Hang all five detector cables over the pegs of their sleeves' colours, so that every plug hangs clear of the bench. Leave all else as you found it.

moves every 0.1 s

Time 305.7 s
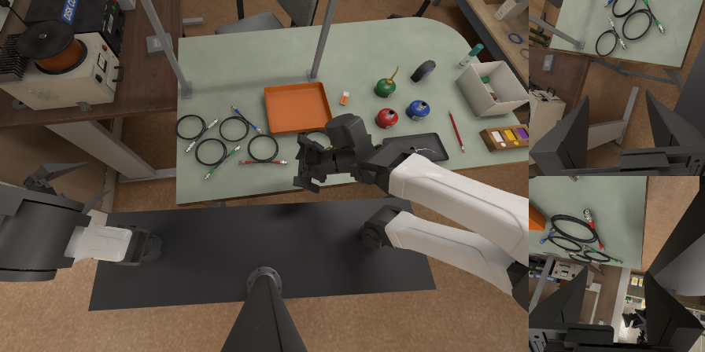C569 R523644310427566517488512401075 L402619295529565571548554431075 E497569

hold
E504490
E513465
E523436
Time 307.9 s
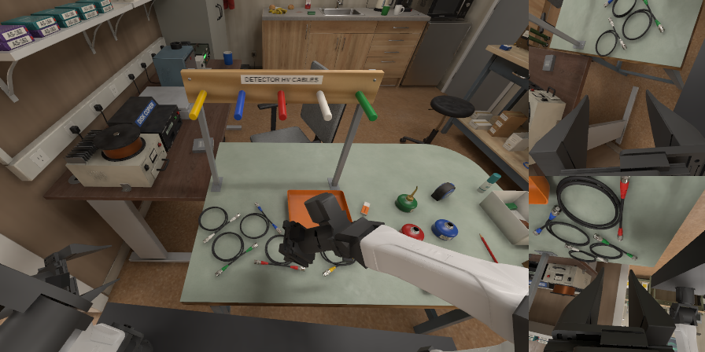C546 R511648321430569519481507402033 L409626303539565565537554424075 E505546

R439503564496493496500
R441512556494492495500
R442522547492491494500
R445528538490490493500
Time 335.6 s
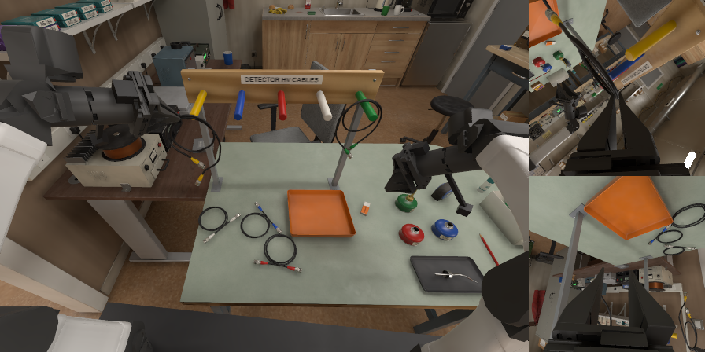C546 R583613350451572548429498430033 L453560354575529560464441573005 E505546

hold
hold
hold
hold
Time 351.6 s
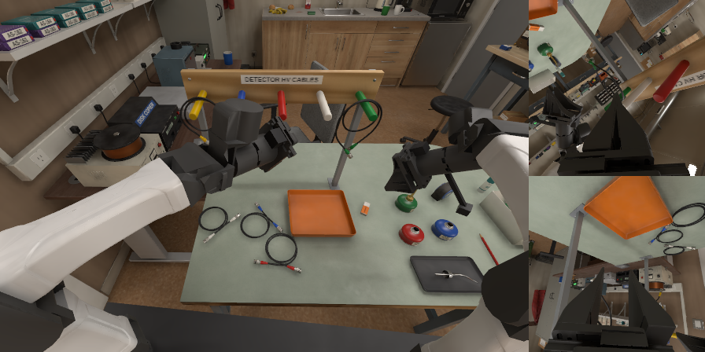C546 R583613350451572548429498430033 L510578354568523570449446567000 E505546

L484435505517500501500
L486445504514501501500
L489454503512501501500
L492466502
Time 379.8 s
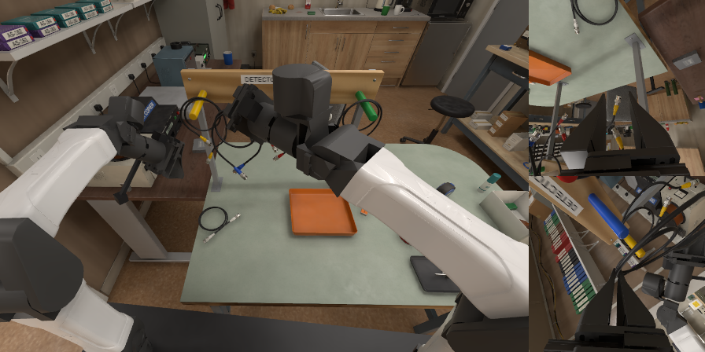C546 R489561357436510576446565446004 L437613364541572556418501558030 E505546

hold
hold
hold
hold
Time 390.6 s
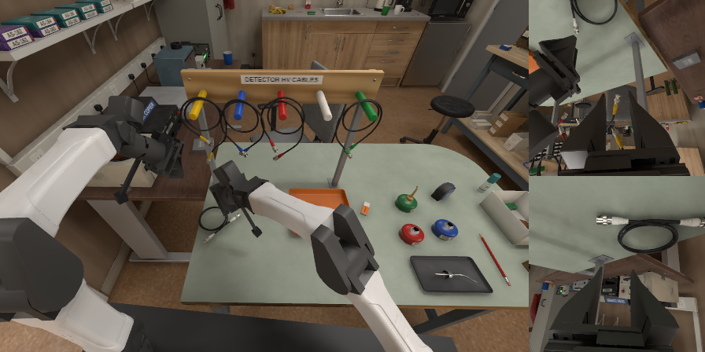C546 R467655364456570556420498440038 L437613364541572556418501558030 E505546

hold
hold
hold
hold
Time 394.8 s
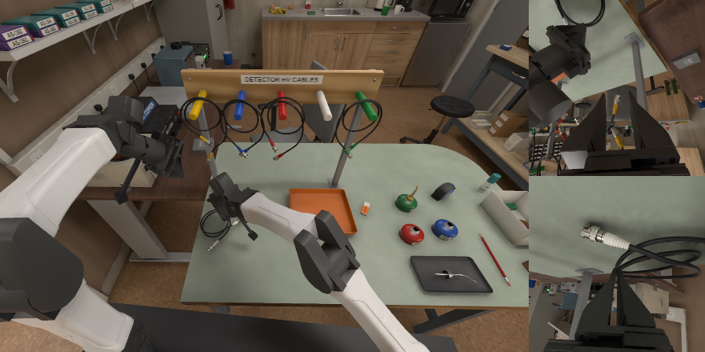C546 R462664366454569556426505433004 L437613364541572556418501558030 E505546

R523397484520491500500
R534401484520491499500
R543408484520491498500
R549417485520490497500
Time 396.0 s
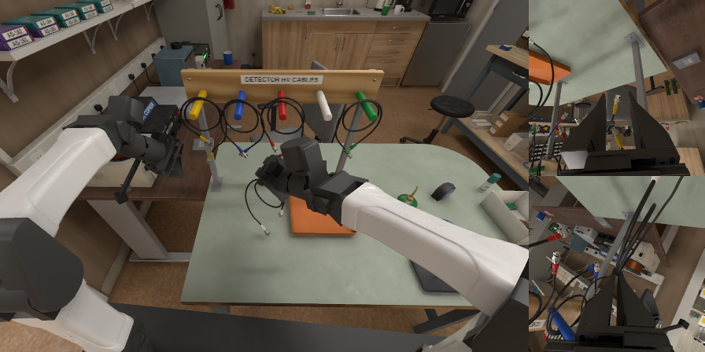C546 R506611353445548569443538428004 L437613364541572556418501558030 E505546

R570446487519486496500
R569445484518486495500
R567445481517485494500
R561446482516484493500
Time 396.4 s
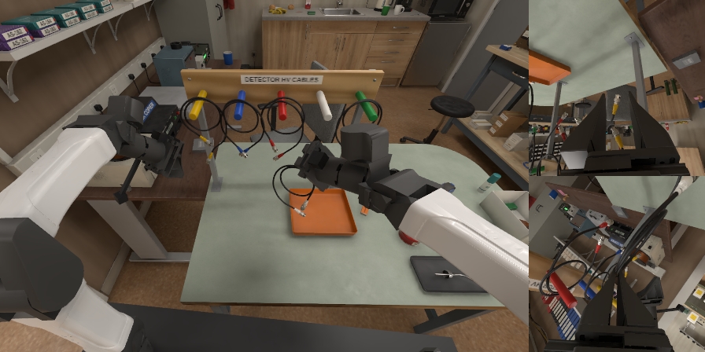C546 R526596352442538572448551431004 L437613364541572556418501558030 E505546

R554447485515484493500
R545445491514483493500
R536438498514483493500
R526429504516483494500
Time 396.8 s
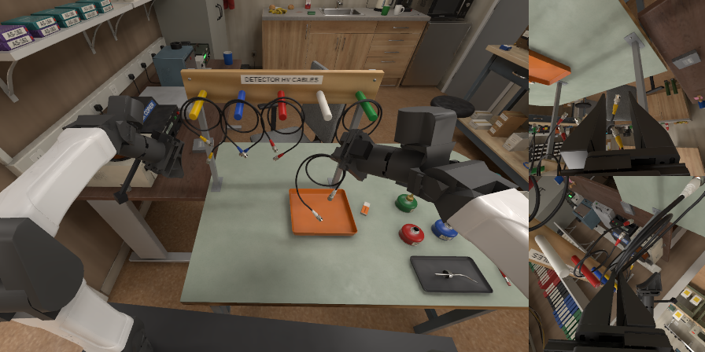C546 R541584351439535571457560433004 L437613364541572556418501558030 E505546

R516426507516483495500
R507436509513484495500
R501452510509486495500
R498465509505488495500
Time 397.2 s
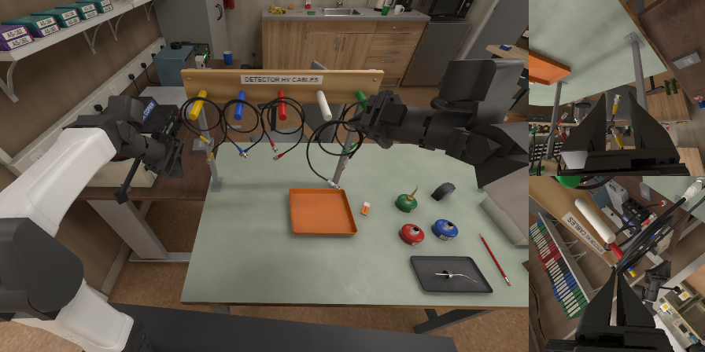C546 R545564354432526569466571439004 L437613364541572556418501558030 E505546

R498475506503491496500
R498483503
hold
hold
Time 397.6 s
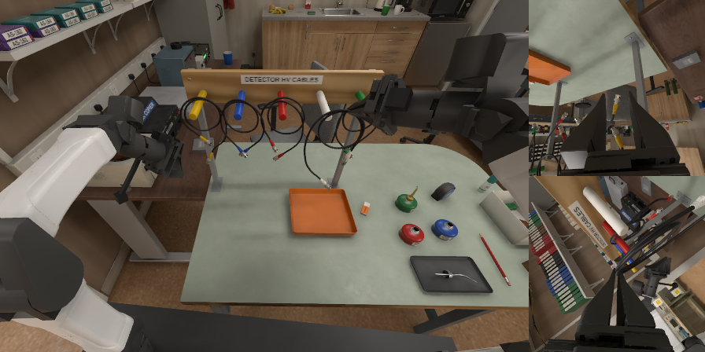C546 R544560356430527566470573438004 L437613364541572556418501558030 E505546

hold
R500497501501498499500
hold
hold
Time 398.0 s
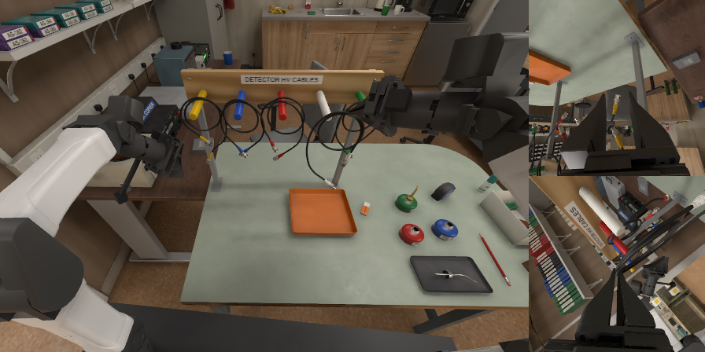C546 R544561355429528565471572437004 L437613364541572556418501558030 E505546

hold
R501493501
hold
hold
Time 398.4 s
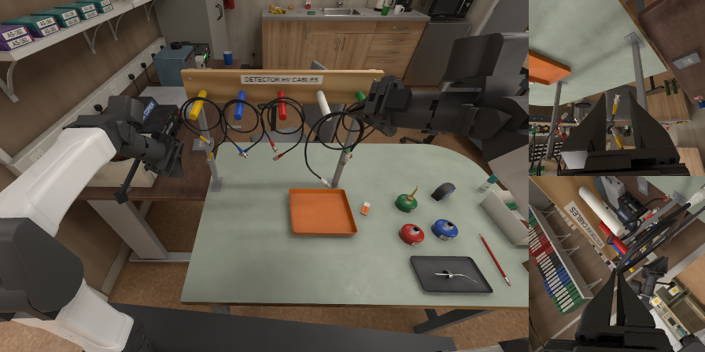C546 R544561355429528564472572437004 L437613364541572556418501558030 E505546

hold
hold
hold
hold
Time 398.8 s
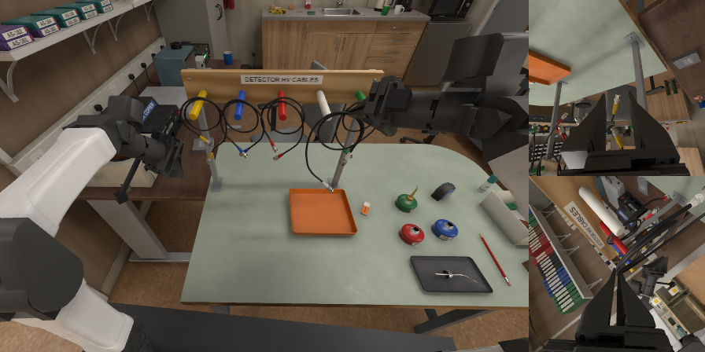C546 R544561355429528564472572437004 L437613364541572556418501558030 E505546

hold
hold
hold
hold
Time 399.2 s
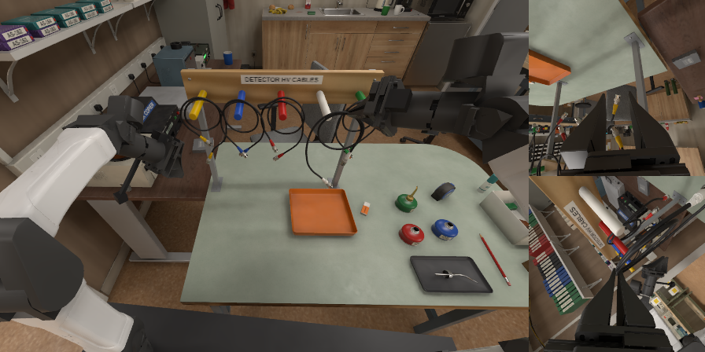C546 R544561355429528564472572437004 L437613364541572556418501558030 E505546

hold
hold
hold
hold
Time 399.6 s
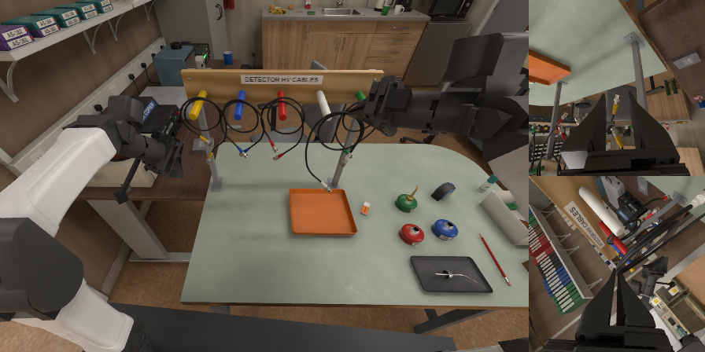C546 R544561355429528564472572437004 L437613364541572556418501558030 E505546

hold
hold
hold
hold
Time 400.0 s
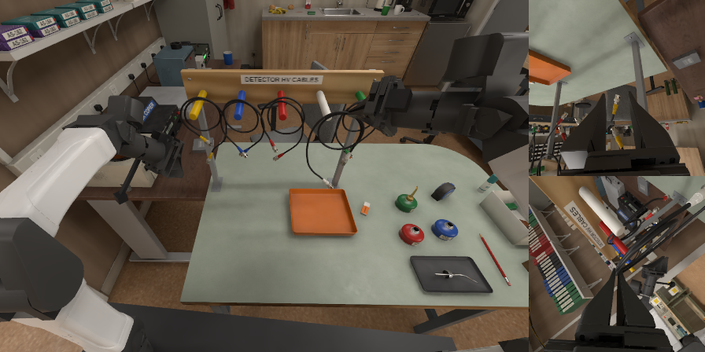C546 R544560355429528564472572437004 L437613364541572556418501558030 E505546

hold
hold
hold
hold
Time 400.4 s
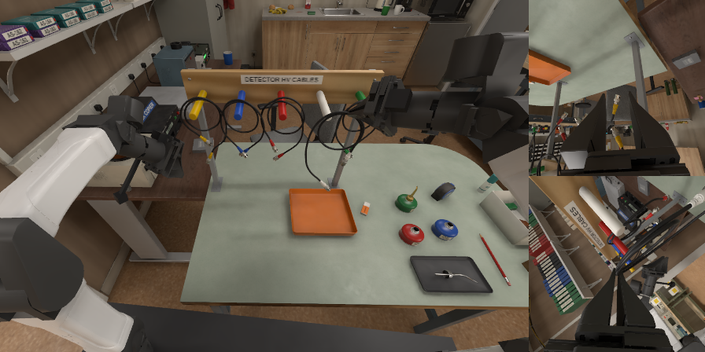C546 R544560355429528564472572437004 L437613364541572556418501558030 E505546

hold
hold
hold
hold
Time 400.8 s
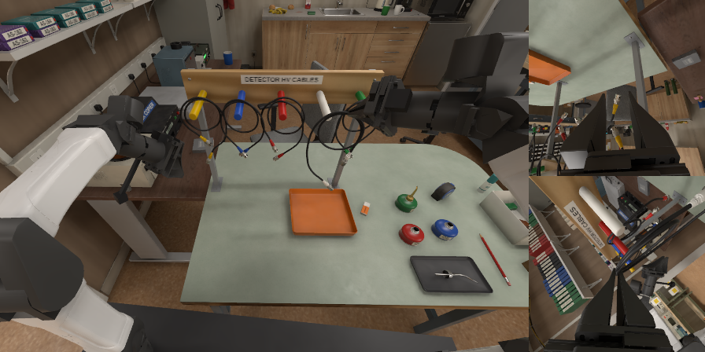C546 R544560355429528564472572437004 L437613364541572556418501558030 E505546

hold
hold
hold
hold
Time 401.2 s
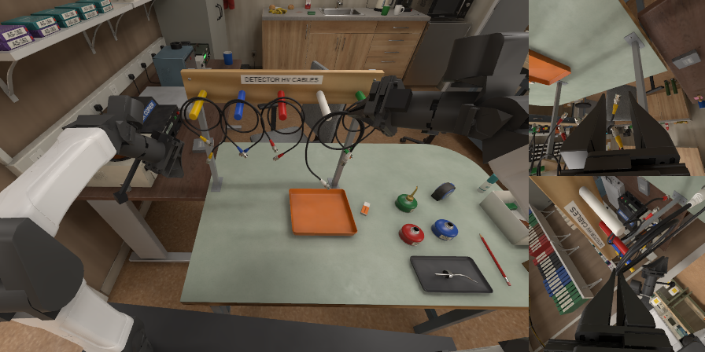C546 R544560355429528564472572437004 L437613364541572556418501558030 E505546

hold
hold
hold
hold
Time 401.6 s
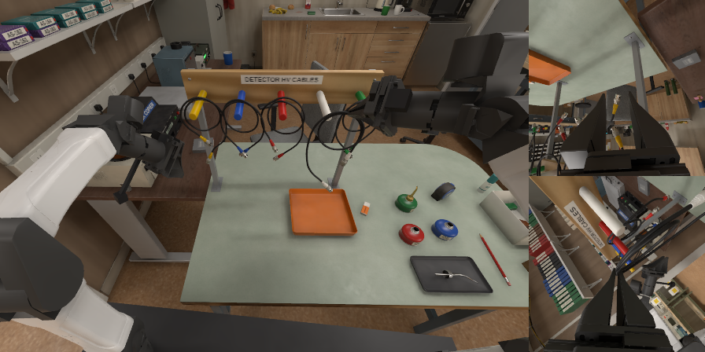C546 R544560355429528564472572437004 L437613364541572556418501558030 E505546

hold
hold
hold
hold
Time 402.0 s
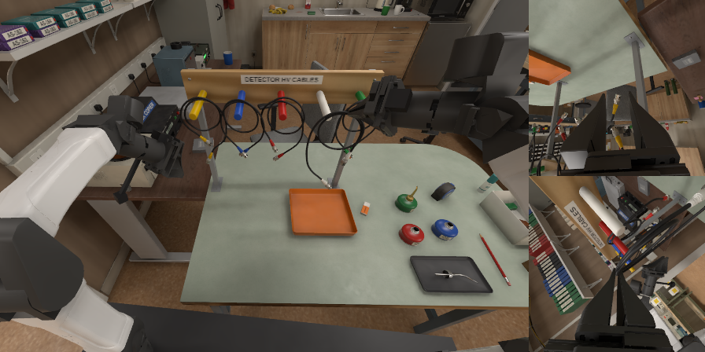C546 R544560355429528564472572437004 L437613364541572556418501558030 E505546

hold
hold
hold
hold
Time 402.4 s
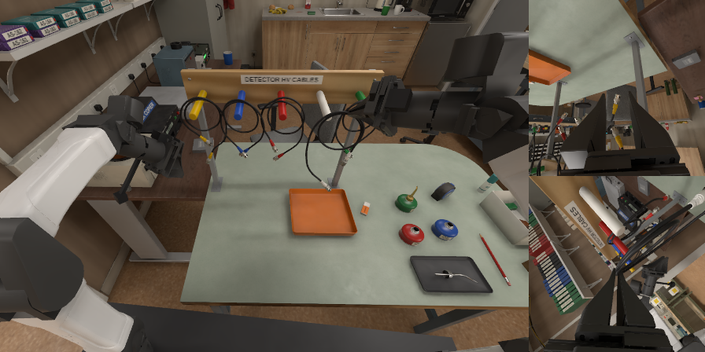C546 R544560355429528564472572437004 L437613364541572556418501558030 E505546

hold
hold
hold
hold
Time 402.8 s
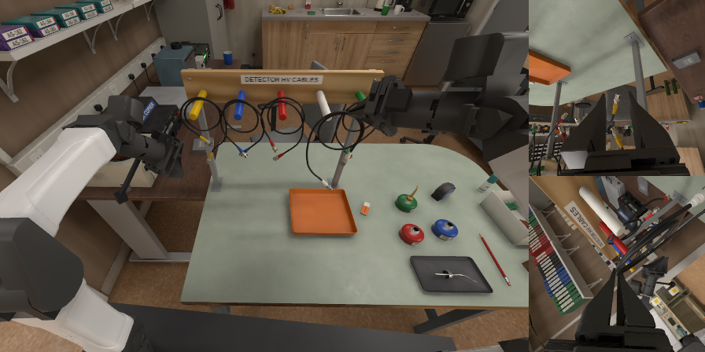C546 R544560355429528564472572437004 L437613364541572556418501558030 E505546

hold
hold
hold
hold
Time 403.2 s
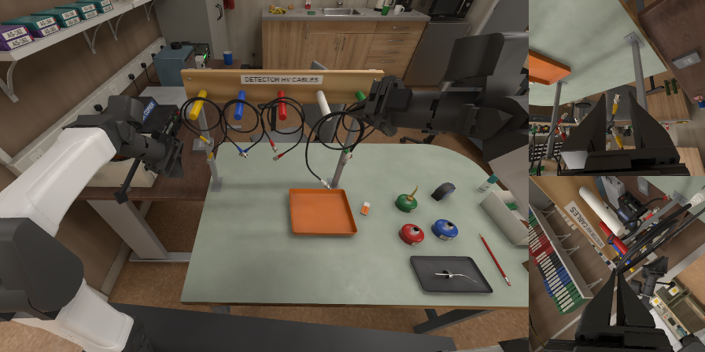C546 R544560355429528564472572437004 L437613364541572556418501558030 E505546

hold
hold
hold
hold
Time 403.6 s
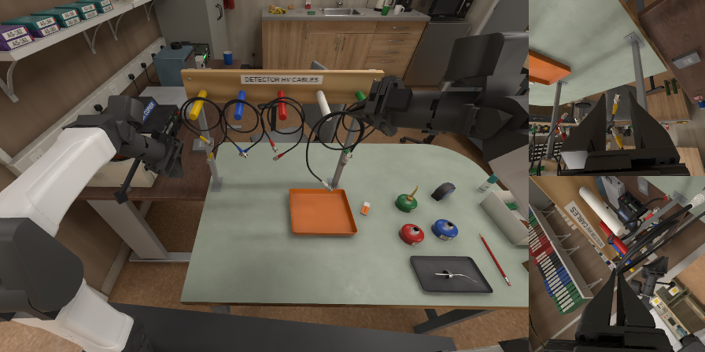C546 R544560355429528564472572437004 L437613364541572556418501558030 E505546

hold
hold
hold
hold
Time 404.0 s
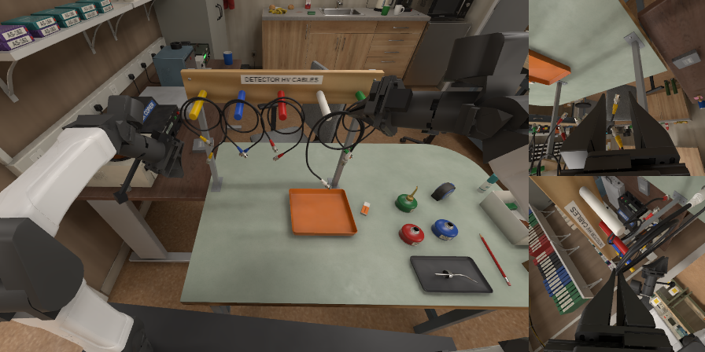C546 R544560355429528564472572437004 L437613364541572556418501558030 E505546

hold
hold
hold
hold
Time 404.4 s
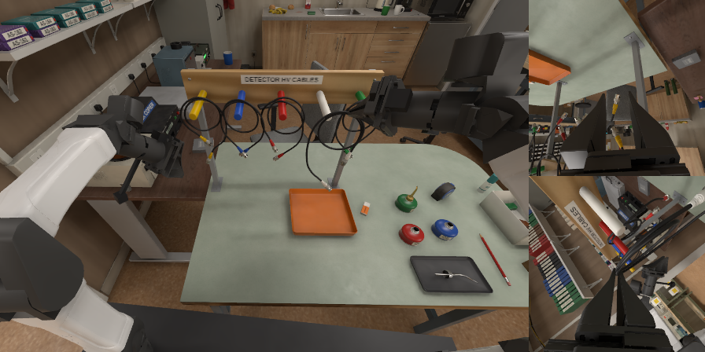C546 R544560355429528564472572437004 L437613364541572556418501558030 E505546

hold
hold
R500492508503499500500
R501491515504500501500
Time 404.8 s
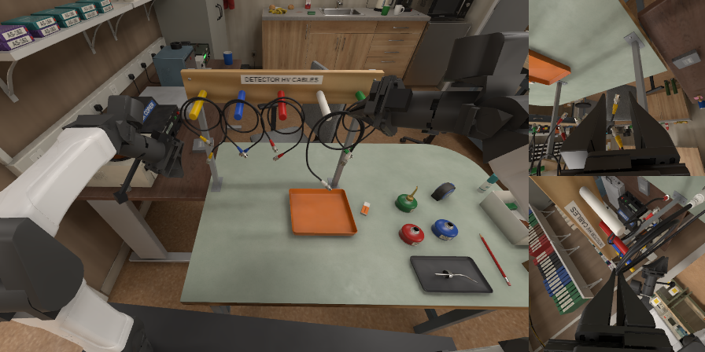C546 R544560355429528564472572437004 L437613364541572556418501558030 E505546

R501493525
R502496534
R503497542
R504496548505499501500
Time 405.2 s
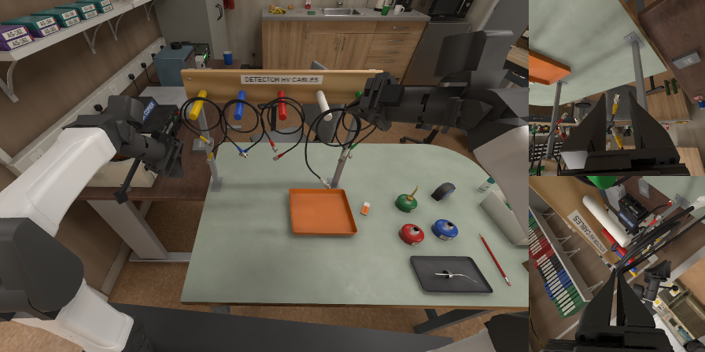C546 R544562363429529564471571436004 L437613364541572556418501558030 E505546

R504493551507499501500
R505490551509498501500
R505489547511498501500
R505491542513498500500
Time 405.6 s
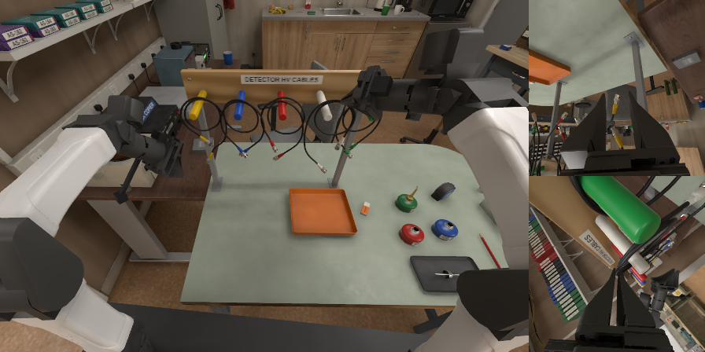C546 R546563374429528565470572437004 L437613364541572556418501558030 E505546

R505498533
R505504524510499500500
R504510515507499500500
R503518509502499500500
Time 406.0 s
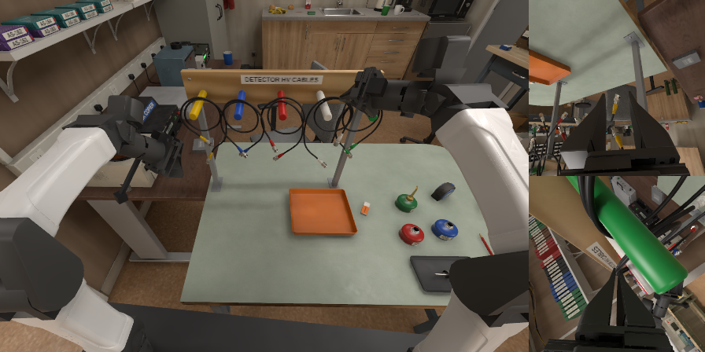C546 R547566381429524566470575441004 L437613364541572556418501558030 E505546

R503516504
R504506500
hold
R504503496499500499500
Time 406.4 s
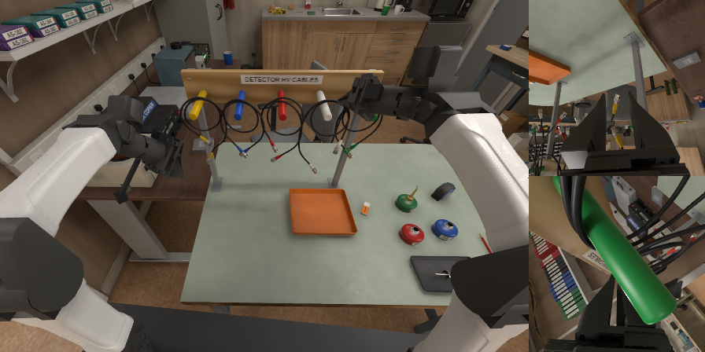C546 R547568383428523566470576442004 L437613364541572556418501558030 E505546

R504503496499500499500
R504504497
hold
hold
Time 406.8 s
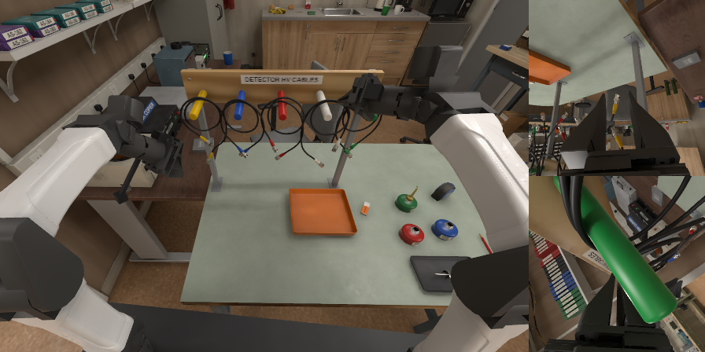C546 R547568382428523566471576442004 L437613364541572556418501558030 E505546

hold
hold
hold
hold
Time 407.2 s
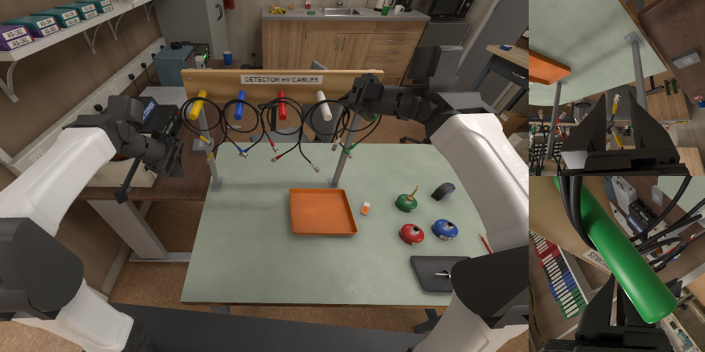C546 R547568382428523566471576442004 L437613364541572556418501558030 E505546

hold
hold
hold
hold
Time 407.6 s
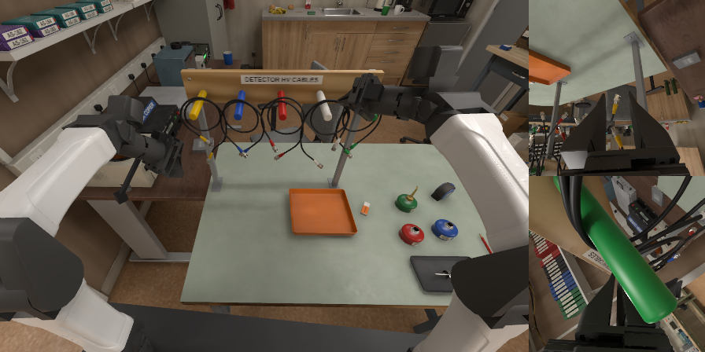C546 R547568382428523566471576442004 L437613364541572556418501558030 E505546

hold
hold
hold
hold
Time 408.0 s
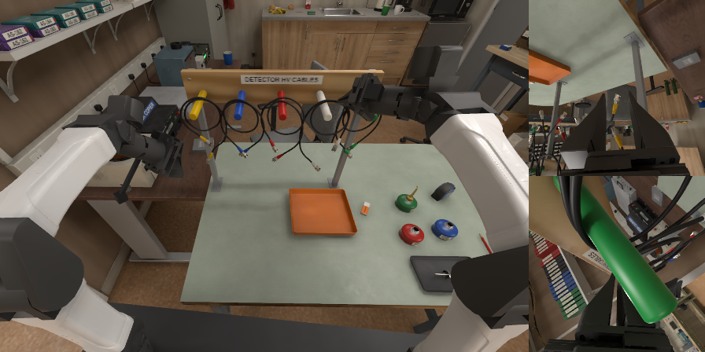C546 R547568382428523566471576442004 L437613364541572556418501558030 E505546

hold
hold
hold
hold
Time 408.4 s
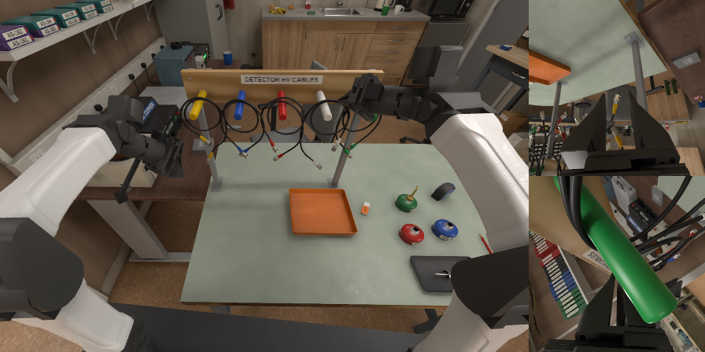C546 R547568382428523566471576442004 L437613364541572556418501558030 E505546

R503510498499500499526
R503515498
R503514495498500499500
R504505491
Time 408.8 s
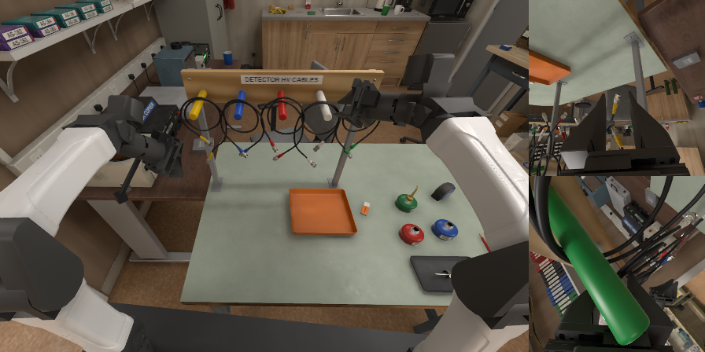C546 R547574383428526564471573438030 L437613364541572556418501558030 E505546

R505489483502501500500
R506478474
R506474461503501500500
R505477450502502500506
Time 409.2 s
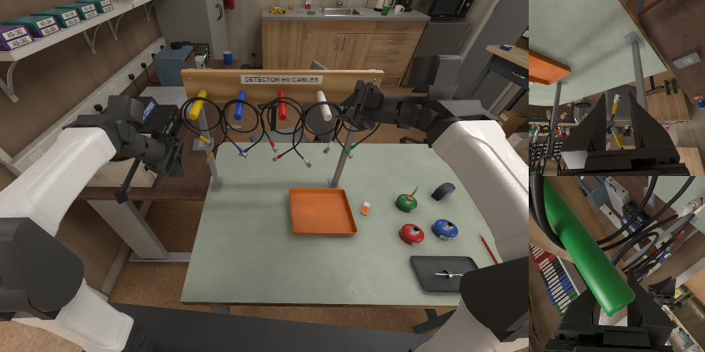C546 R547571378428525565471574439032 L437613364541572556418501558030 E505546

R504487439498503500500
R502501431493504501507
R500515426486507502500
R500525426481509503500
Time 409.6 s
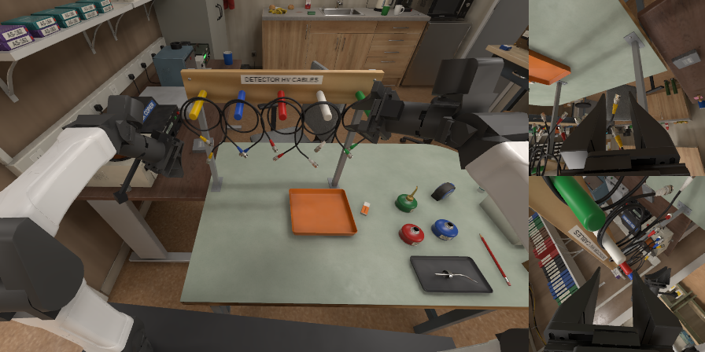C546 R548568361430526566469573439043 L437613364541572556418501558030 E505546

R499533431477511503500
R500538437475512504500
R503538447475512503500
R505536457477511503503
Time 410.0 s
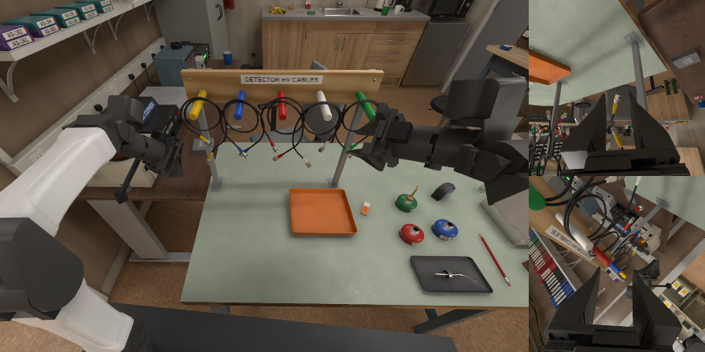C546 R547574345433534566463561430043 L437613364541572556418501558030 E505546

R505529469482509502500
hold
hold
R502511491
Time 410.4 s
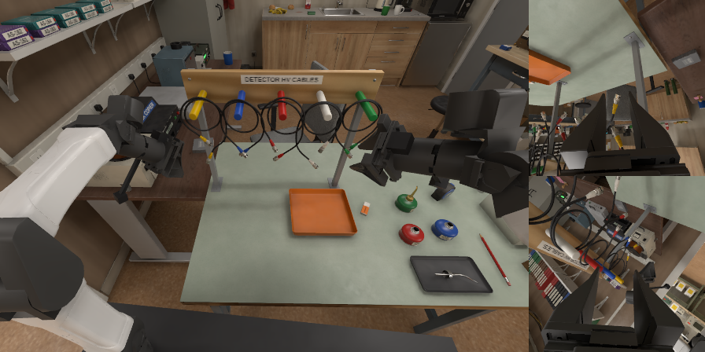C546 R548579340436540566458553427046 L437613364541572556418501558030 E505546

hold
hold
hold
hold
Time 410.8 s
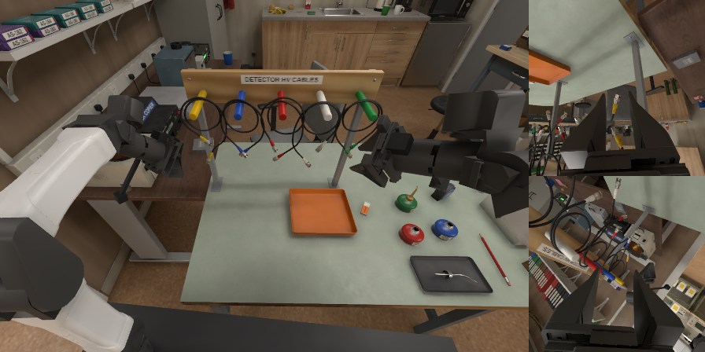C546 R548579340437541566457553426046 L437613364541572556418501558030 E505546

hold
hold
hold
hold
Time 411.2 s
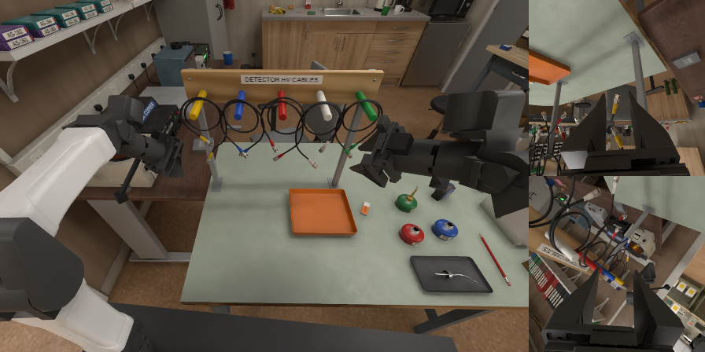C546 R548579340437541566457553426046 L437613364541572556418501558030 E505546

hold
hold
hold
hold
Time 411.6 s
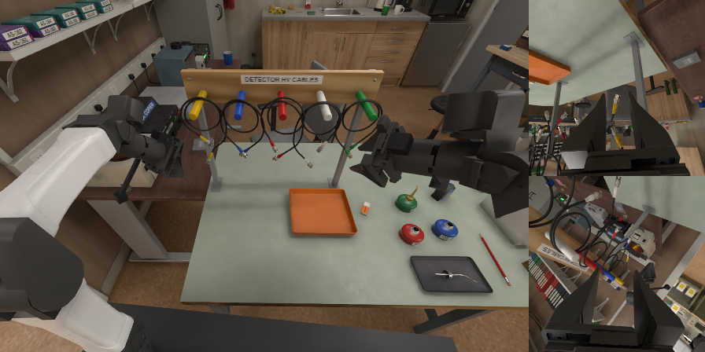C546 R548579340437541566457553426046 L437613364541572556418501558030 E505546

hold
hold
hold
hold
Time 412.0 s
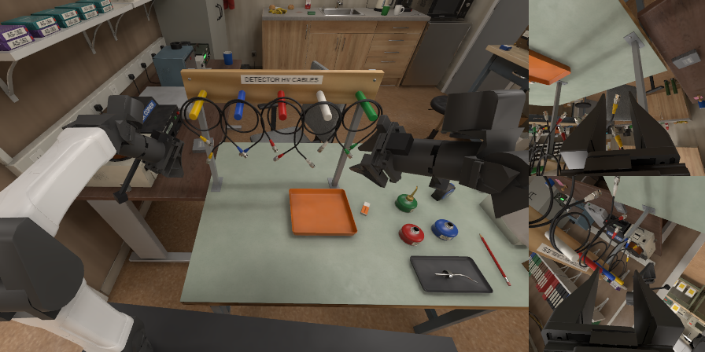C546 R548579340437541566457553426046 L437613364541572556418501558030 E505546

hold
hold
hold
hold
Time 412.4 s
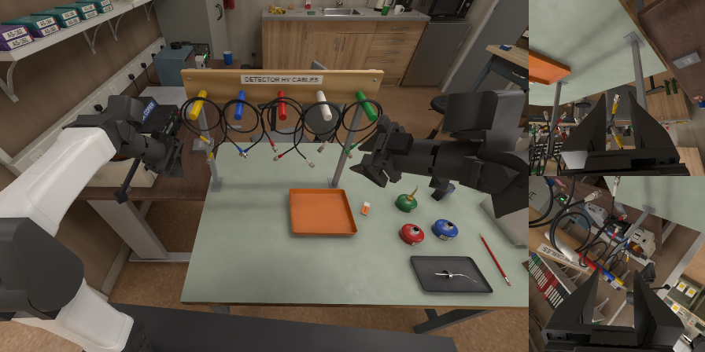C546 R548579340437541566457553426046 L437613364541572556418501558030 E505546

hold
hold
hold
hold
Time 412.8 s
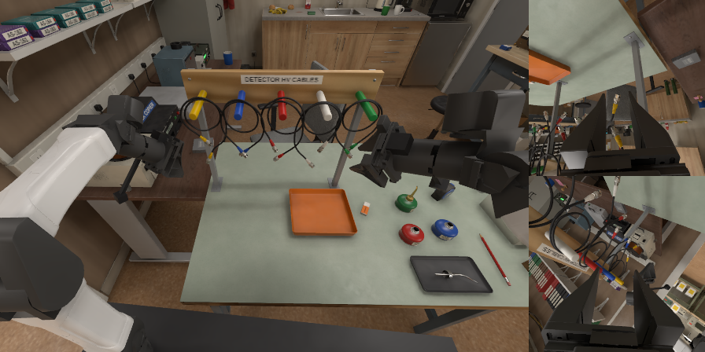C546 R548579340437541566457553426046 L437613364541572556418501558030 E505546

done
